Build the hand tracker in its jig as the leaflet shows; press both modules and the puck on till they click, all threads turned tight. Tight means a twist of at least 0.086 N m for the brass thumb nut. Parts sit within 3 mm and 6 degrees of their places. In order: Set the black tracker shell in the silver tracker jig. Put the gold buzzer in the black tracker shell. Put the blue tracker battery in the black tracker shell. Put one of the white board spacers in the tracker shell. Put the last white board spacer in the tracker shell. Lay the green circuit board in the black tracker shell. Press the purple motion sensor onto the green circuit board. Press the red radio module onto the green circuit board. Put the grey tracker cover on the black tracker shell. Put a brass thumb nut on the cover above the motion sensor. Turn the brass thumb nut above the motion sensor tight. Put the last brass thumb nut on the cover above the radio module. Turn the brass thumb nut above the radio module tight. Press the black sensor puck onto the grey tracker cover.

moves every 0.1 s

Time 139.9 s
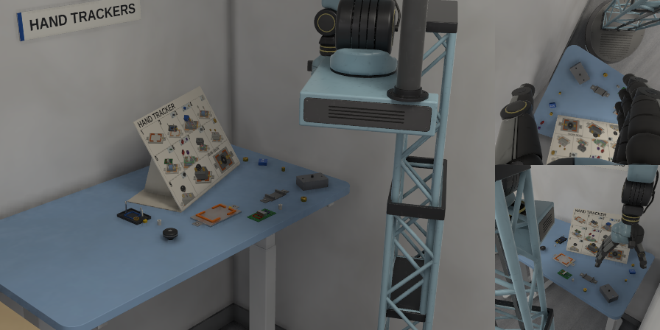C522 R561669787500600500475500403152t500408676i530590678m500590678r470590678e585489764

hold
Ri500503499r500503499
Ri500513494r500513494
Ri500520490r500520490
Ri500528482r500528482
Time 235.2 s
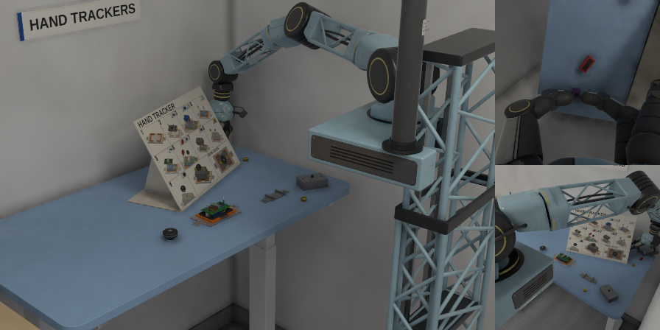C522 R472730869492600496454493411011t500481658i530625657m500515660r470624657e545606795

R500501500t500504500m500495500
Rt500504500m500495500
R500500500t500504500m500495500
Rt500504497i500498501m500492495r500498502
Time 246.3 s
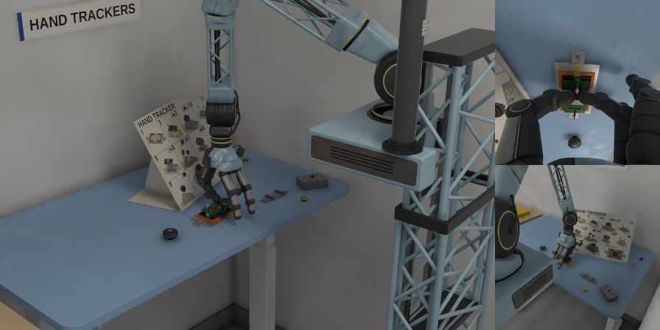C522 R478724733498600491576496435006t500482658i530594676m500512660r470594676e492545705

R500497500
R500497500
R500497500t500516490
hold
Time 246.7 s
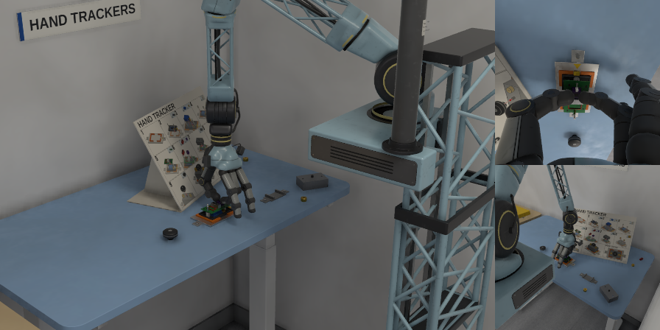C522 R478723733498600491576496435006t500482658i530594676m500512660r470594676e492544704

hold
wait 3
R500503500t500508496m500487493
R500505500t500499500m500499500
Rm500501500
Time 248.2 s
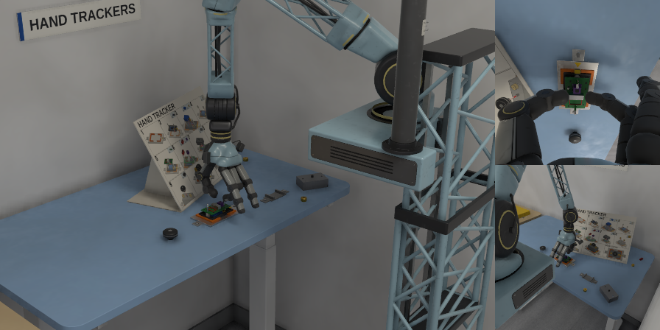C522 R478719734498600491576496435029t500472658i530612667m500525660r470612667e493541703

R506482526503501509500t500497500i500512491r500512491e519482520
R507486530504502511500t500499500r500509493e518485524
R508492528504502510500i500506495e516490526
R508495526504502509500r500502498e510496518
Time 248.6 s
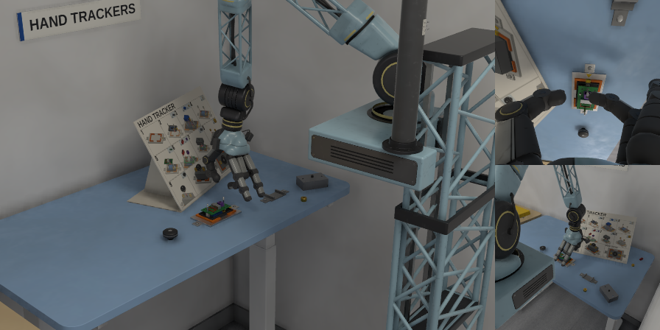C522 R480713745484599497574510433037t500469658i530623658m500529660r470623658e501535712

R508495526504502509500e498503501
R511495533506502510500r500502498e490509494
R513495545508503512500r500503497e489514503
R517496556507504510500e494515517
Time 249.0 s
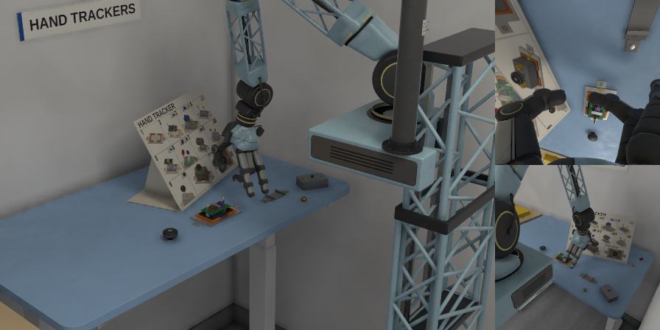C522 R484711760469595505569526432037t500469658i530624657m500529660r470622659e499538713

R518496560506504506500
R517498559505503503500
R517499557504503501500
R517500559503504501500e508511531
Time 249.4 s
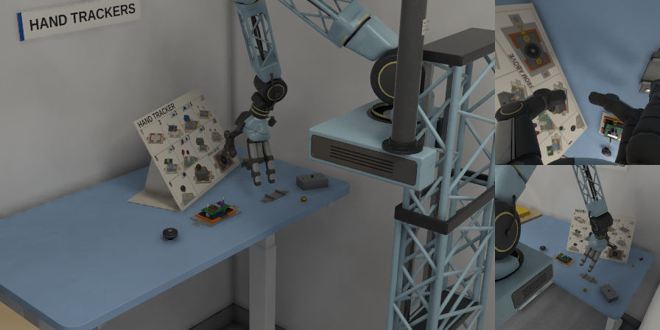C522 R492710785464592513564535431037t500469658i530624657m500529660r470622659e501543726

R516500559503504501500r500504496e507513529
R514502558503504500500
R512503559503504500500
R509504560503504500500e508518530
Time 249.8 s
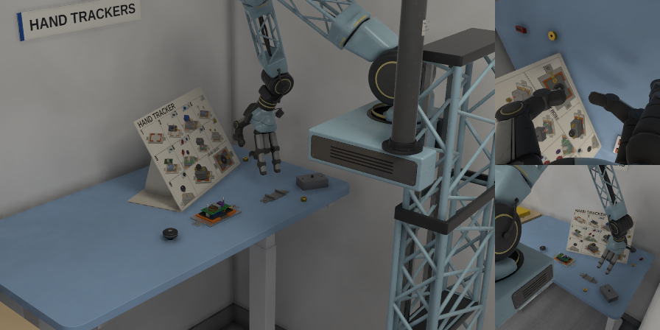C522 R498711811465592519560537429037t500469658i530624657m500529660r470622659e505548740

R507505561501503499500e506520529
R501506555498503496500e505521525
R497506546495502494500e499523518
R494505538494502492500
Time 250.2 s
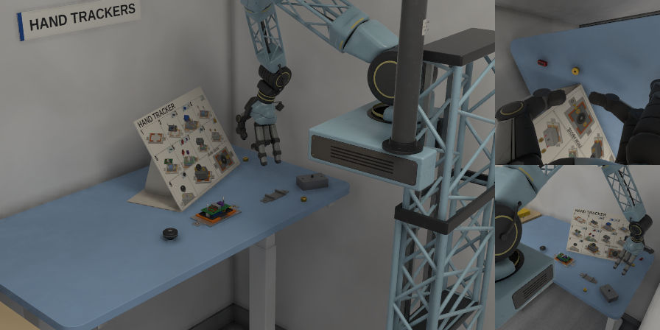C522 R499713834470594517559532426037t500469658i530624657m500529660r470622659e506558751

R492504536494501491500
R489507533492501491500
R486508532491501490500
R483508530491501489500
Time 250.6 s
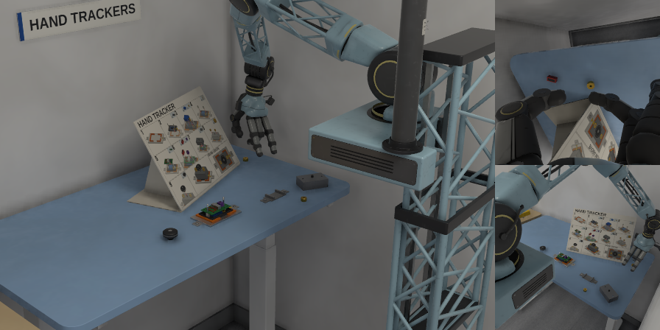C522 R495716848484599505561514422037t500469658i530624657m500529660r470622659e501574755

R480509527491501490500e493554513
R477511524493500492500
R476512520495500494500
R478511513497500497500
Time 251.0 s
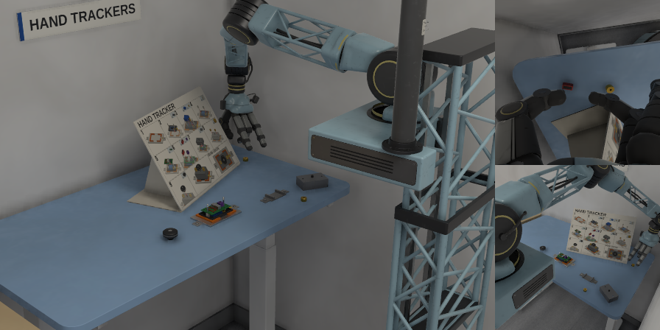C522 R486720858499600494562496421037t500469658i530624657m500529660r470622659e500596761

R483510507
R491508503
R496505501
hold
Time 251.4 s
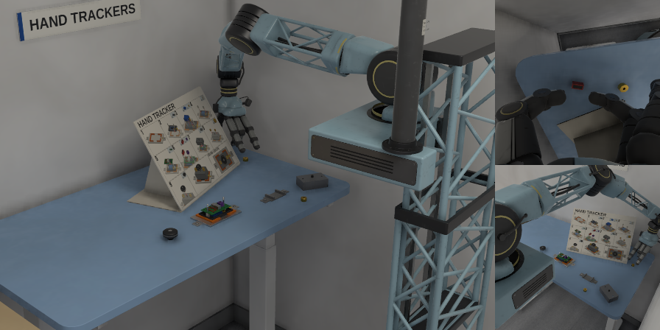C522 R481724860499600493562495421037t500469658i530624657m500529660r470622659e501602764

hold
R500500499500500500500
R500500499
hold
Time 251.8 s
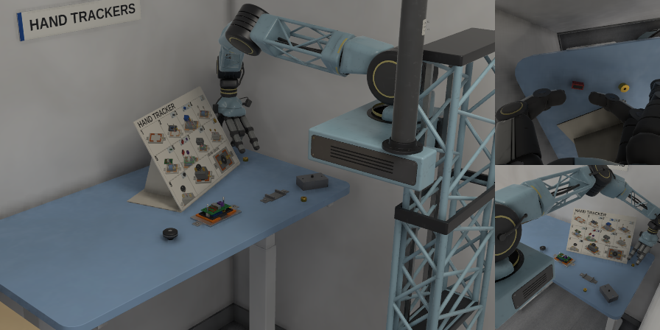C522 R481724859499600493562495421037t500469658i530624657m500529660r470622659e501602763

hold
hold
R501503500500499500500t500501500m500499500r500503498
R502507500t500504500m500495500
R503510500500499500500t500505500
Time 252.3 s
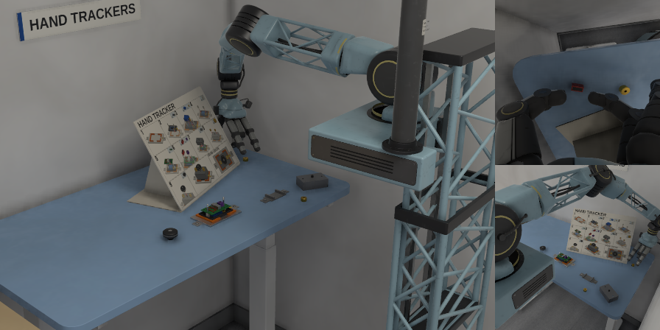C522 R482726859499600492562495422033t500470658i530624657m500527660r470624658e502603764

R502510500m500495500
R501508500t500503500m500495500
R500507500t500503500m500495500
R500505500m500495500
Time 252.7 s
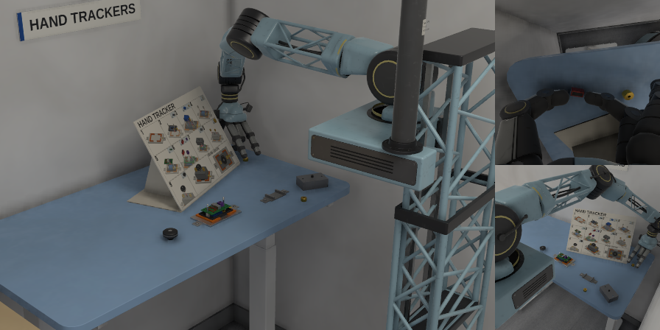C522 R482729859499600493563495422024t500474658i530624657m500521660r470625657e502605765

Rt500503500m500495500
Rt500504500m500495500
Rt500504500m500495500
Rt500504500m500495500
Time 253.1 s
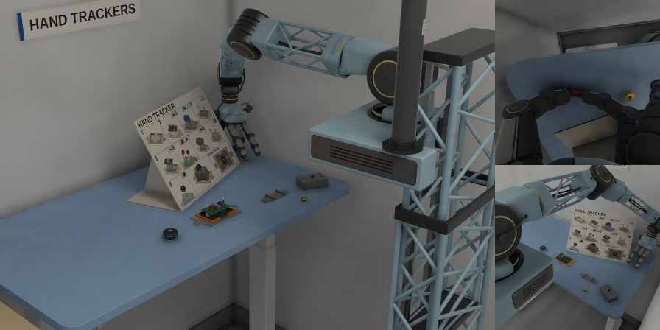C522 R482730859499600493563495422018t500477659i530624657m500517661r470625657e502606765

Rt500504497i500498502m500491495r500497502
R501499500t500510494i500495505m500483490r500493506
R501497500t500514491i500493506m500476484r500493506
R500492500i500492506r500492506
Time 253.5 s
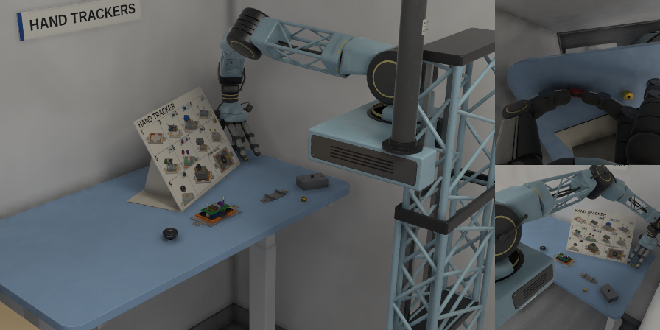C522 R482729860499600493563495422017t500477659i530619662m500517661r470618662e502605765

R500488499t500516491i500492506m500475484r500492506
R500487500i500492506r500492506
R500488500i500492505r500492505
R499491500i500492505r500492505
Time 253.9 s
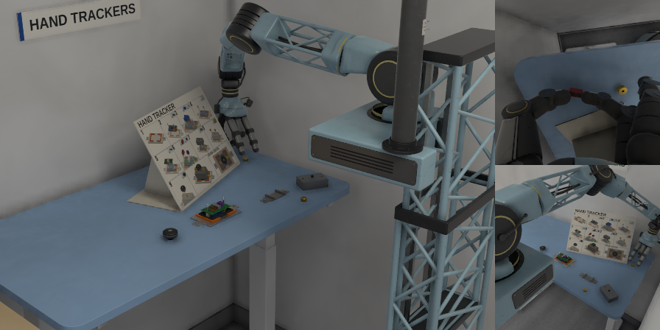C522 R482724859499600493563495422017t500476659i530609669m500517661r470609669e502601764

R499493500t500517490i500492505r500492505
Ri500492505r500492505
Ri500492505r500492504
hold
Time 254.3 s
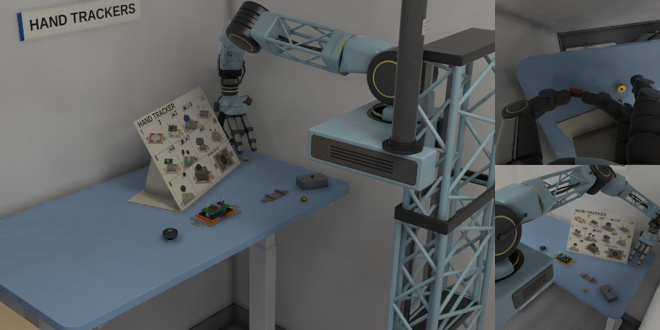C522 R482722859499600493563495422017t500476659i530600674m500517661r470599674e502600764

Rr500495502
R501499499
R506496497
R512493494501499501500m500474484r500498501e496487495
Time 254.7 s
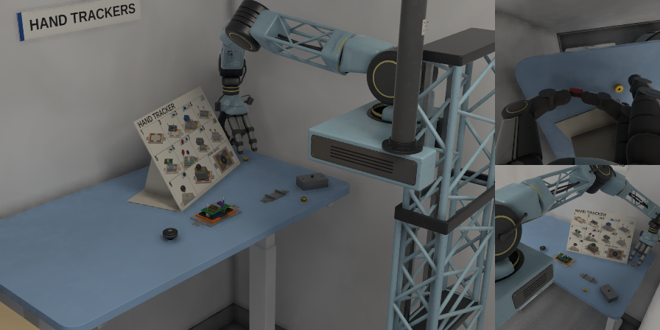C522 R484721859499600493563495422017t500476659i530598675m500517661r470596675e501599763

R520491488502499505500e496472489
R525490481503500508500
R525490474505500510500
R521491469506499512500
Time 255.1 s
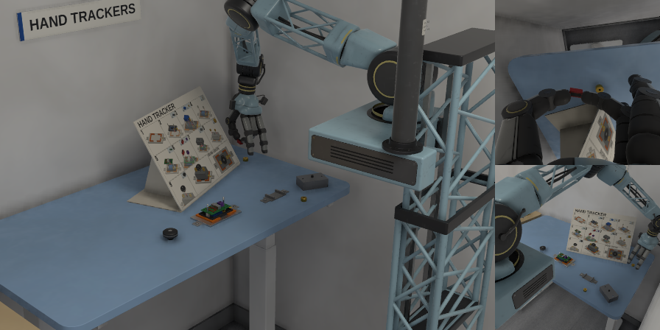C522 R493718850486599499563508423017t500476659i530598675m500516661r470595676e501583759

R518492465506499514500
R516492462506498514500e522450499
R512493456505497513500
R506493450504497512500
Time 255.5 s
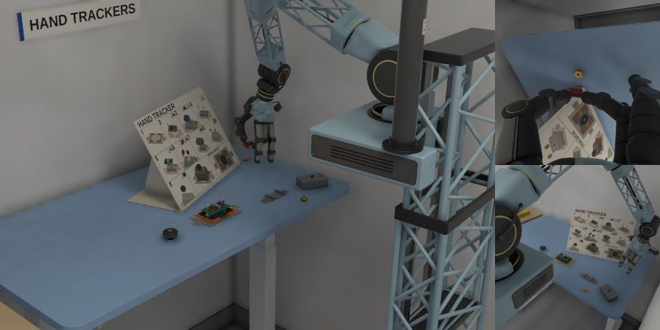C522 R498715833466594507562528427017t500476659i530598675m500516661r470595676e510561757

R501494445503496508500
R497494441501495504500e502474481
R491495438499495501500e493479474
R487496438497495499500e490482472
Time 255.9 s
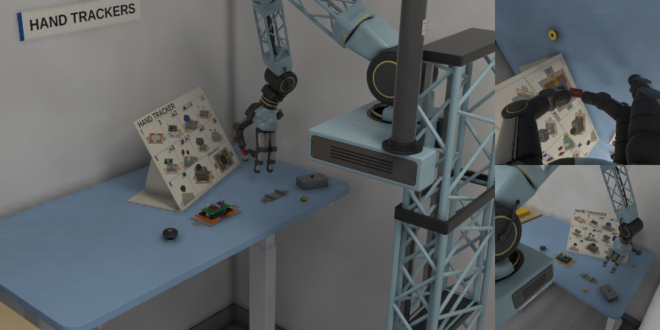C522 R496712808460591506564533431017t500476659i530598675m500516661r470595676e513548751

R485497440497495498500e490484472
R484498441497495498500e490486472
R482498440497494499500e489487471
R480499441497494499500e489489471
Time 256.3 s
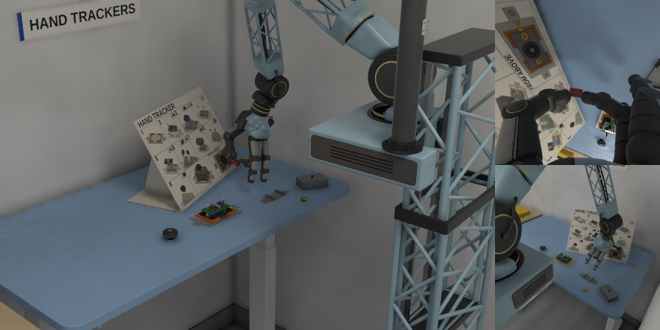C522 R489711782461592500570530435017t500476659i530598675m500516661r470595676e508542738

R481500442497495498500e489491470
R480501441496495497500e490491470
R479501441497495494500e490491466
R480502442497495490500e490491463
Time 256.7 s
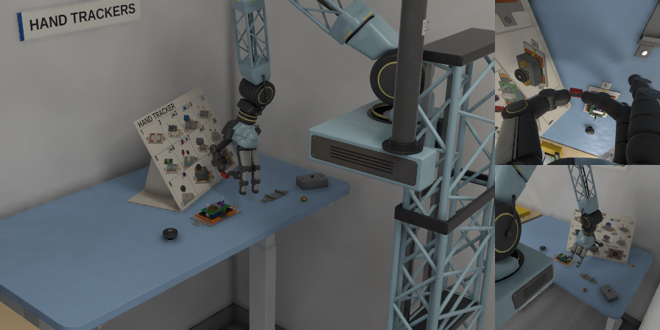C522 R481712757468595494576522439017t500476659i530598675m500516661r470595676e504538724

R483503450498496488500e490493465
R486503460500497488500
R488504466501497488500
R489505466501498488500
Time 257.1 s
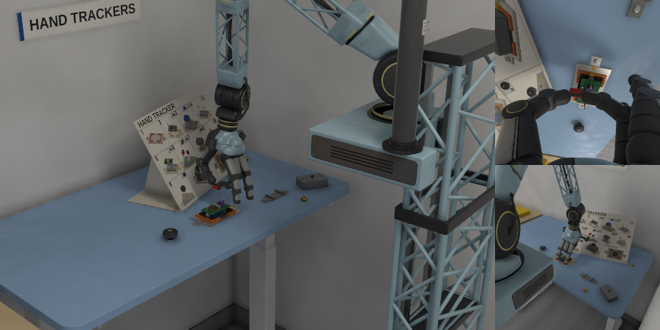C522 R475713740485599493582508443017t500476659i530598675m500516661r470595676e499536709

R490507467501498489500e483508459
R491508468502499489500e484511460
R494511476502499492500e485513468
R497514483501500495500e487515480
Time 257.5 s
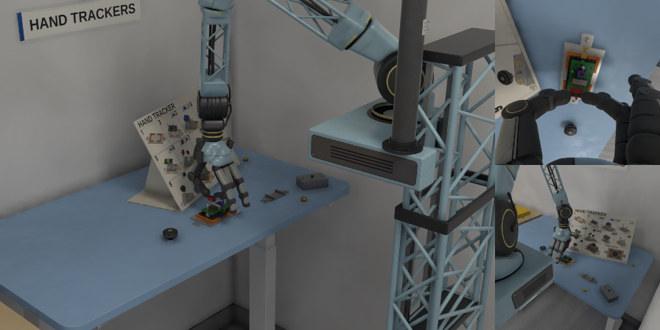C522 R472718727499600495583499444017t500476659i530598675m500516661r470595676e492540693

R499513491e491512493
R500508497e496507500
R500504500e498503502
R500501500e500501502
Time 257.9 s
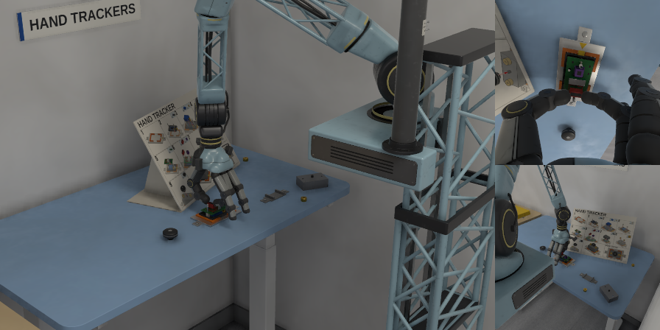C522 R472721726500600495583497444017t500476659i530598675m500516661r470595676e490544691

Re500499501
hold
hold
hold
hold
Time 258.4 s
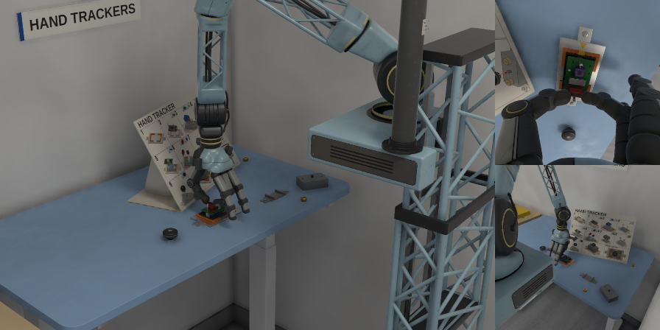C522 R472721726500600495583498444017t500476659i530598675m500516661r470595676e490543691

R500501500499500501500
R500503500499500503500
R501504502499500503500
R501503501499501502500
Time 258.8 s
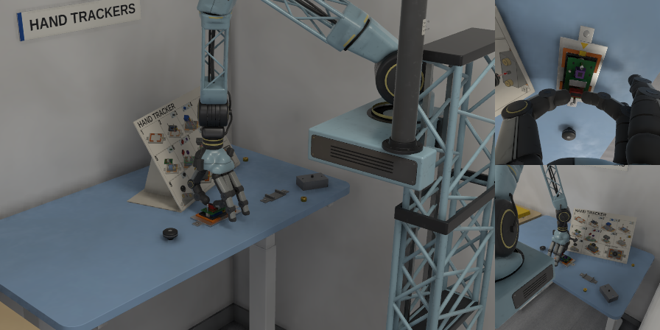C522 R472722726497600494583499444017t500476659i530598675m500516661r470595676e491543697

R500503500499501501500
R500504500
R501505500t500517489m500476485
R500508500
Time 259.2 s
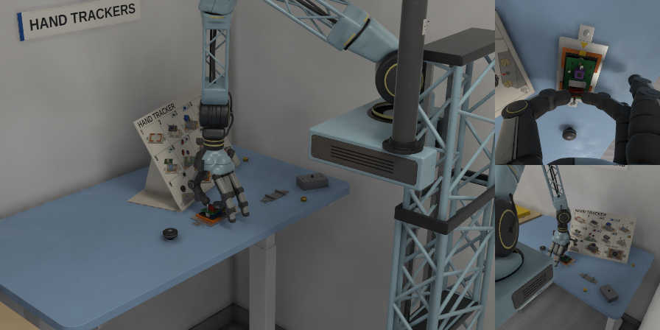C522 R472723726496600493582500443016t500477659i530598675m500516660r470595676e491543700

R500510500
R501513500
R501515500t500516492
R500515500
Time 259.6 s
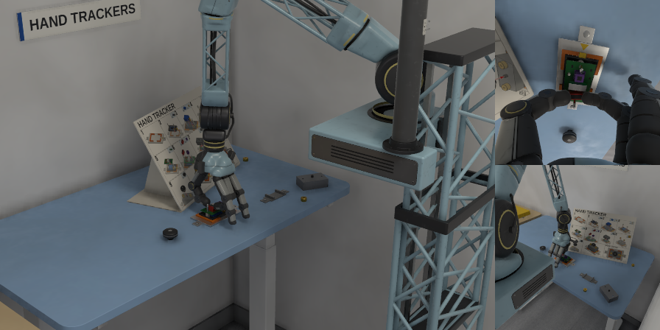C522 R472725727495600493582500443017t500477657i530598675m500517659r470595676e491544702

hold
hold
R500505498
R500501499
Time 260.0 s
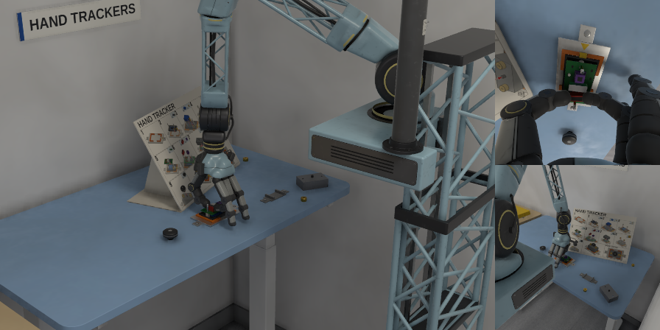C522 R472725726496600494582500443017t500477657i530598675m500517659r470595676e490545702

R500498499
R500495499
R501495499m500473484
R500495500
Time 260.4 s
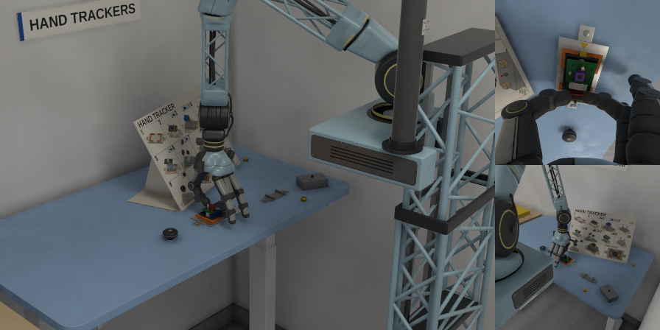C522 R472723726496600493582500443017t500477657i530598675m500517661r470595676e491544700

R500496500
hold
R500499499
hold
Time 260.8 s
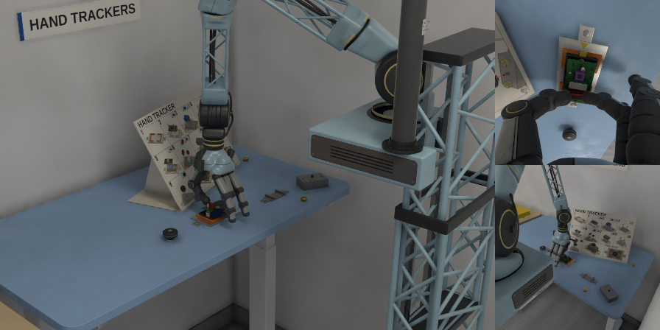C522 R472723726496600493582499443017t500477657i530598675m500517661r470595676e491543700

hold
hold
hold
R500501500
R500502500
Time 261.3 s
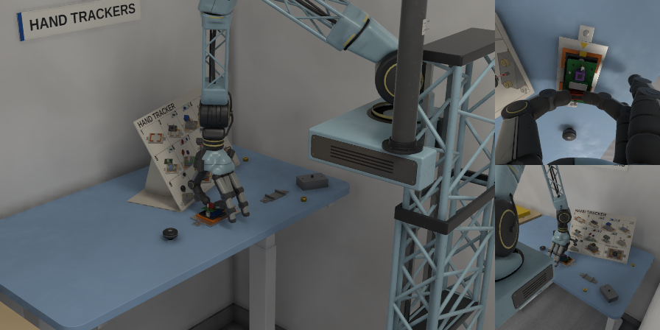C522 R472723726496600493582499443017t500477657i530598675m500517661r470595676e491543700

R500503500
R500503500
R500503500
R500503500
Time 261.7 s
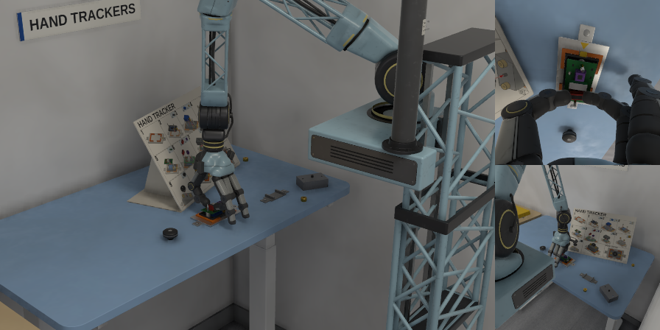C522 R472724726496600493582499443017t500477657i530598675m500517661r470595676e491544701

hold
hold
Rm500473482
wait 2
Rt500508496m500485492
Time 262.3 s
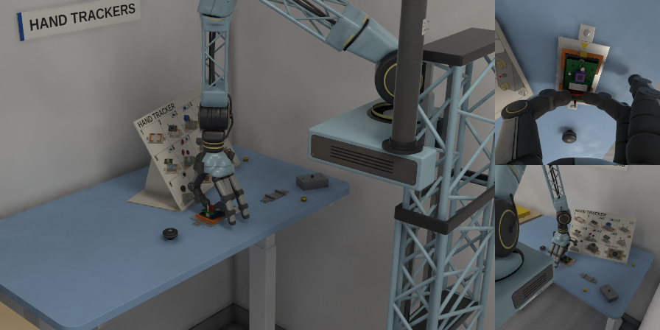C522 R472724726496600493582499443017t500477657i530598675m500517661r470595676e491544701

Rt500501500m500499500
Rt500499500m500500501
Rm500501500
Rt500499499
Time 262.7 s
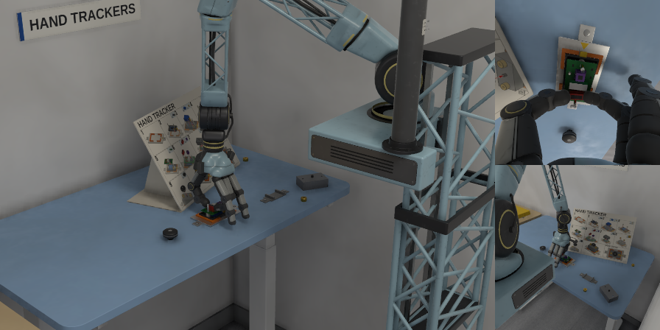C522 R472724726496600493582499443020t500476658i530598675m500519662r470595676e491544701

Rt500499499m500500499
Rt500495500i500502499m500504499r500502499
Rt500491501i500514492m500510498r500515492
Rt500491500i500515491r500520489
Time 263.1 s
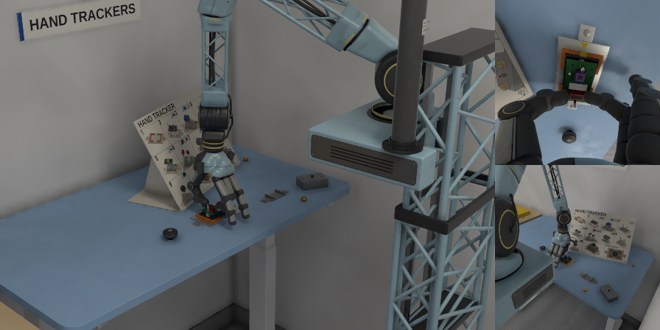C522 R472725726496600493582499443028t500472657i530602674m500523661r470598675e491544701

Rt500496500i500513491m500505499r500520488
Rt500501500i500507495m500501500r500516489
Ri500513489r500511491
Ri500514489
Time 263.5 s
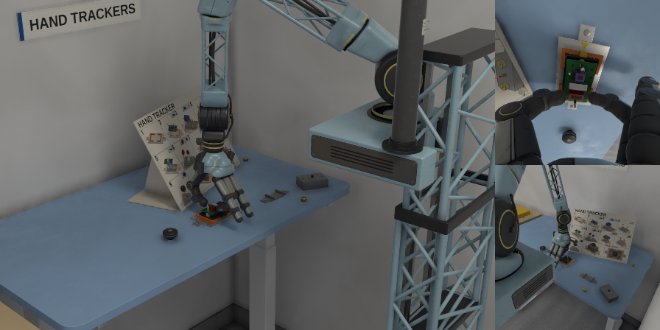C522 R472725726496600493582499443036t500469657i530614666m500528660r470621661e491544701

Ri500510492
Ri500505496r500502498
Ri500502498
hold
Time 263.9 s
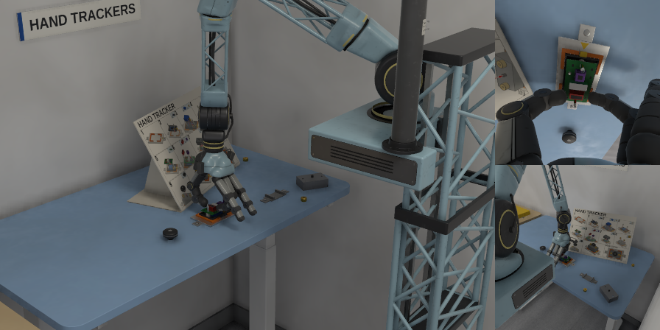C522 R472725726496600493582499443035t500470658i530623658m500528660r470624657e491544701

hold
Ri500501499
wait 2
R500498500
R500495500
